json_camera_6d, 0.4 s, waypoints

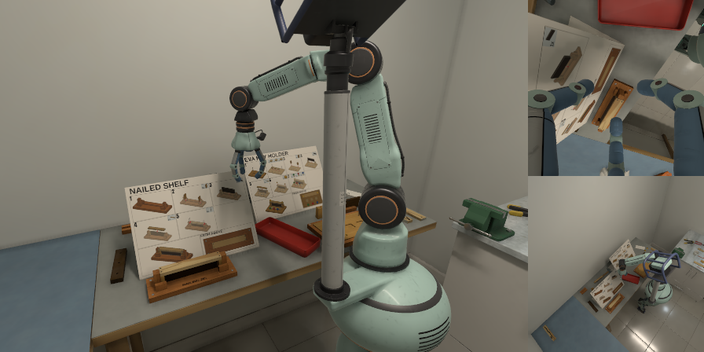R -60 -6 973, 0 94 35, 38 33 -87, 60, tips 0 -38 146, 32 19 146, -33 20 147. Base. Camera 634, 0 -94 -35
{"arm": {"position": [-0.060, -0.006, 0.973], "rotation": [0.925, -0.131, 0.356, 0.379, 0.325, -0.866], "gripper": 0.060, "thumb": [0.000, -0.038, 0.146], "index": [0.032, 0.019, 0.146], "middle": [-0.033, 0.020, 0.147]}, "base": [0.000, 0.000, 0.000]}

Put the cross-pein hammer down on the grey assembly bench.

{"done": true}
